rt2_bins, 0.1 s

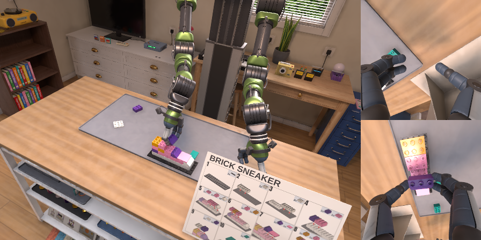R 704 45 988, -3 0 -100, -100 8 3, 41, tips 0 -29 145, 12 29 147, -12 29 146. L 699 383 978, -1 -2 -100, 69 73 -2, 56, tips 0 37 135, 12 -36 136, -12 -36 135. Base. Camera 1368 353 1662, -73 -30 -61, -44 90 8

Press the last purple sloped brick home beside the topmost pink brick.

0 128 128 125 128 128 128 202 128 128 128 128 128 128 128 128 128 128 128 128 128 128 128 143 128 128 128 128 128 128 128 128 128 128 128 128
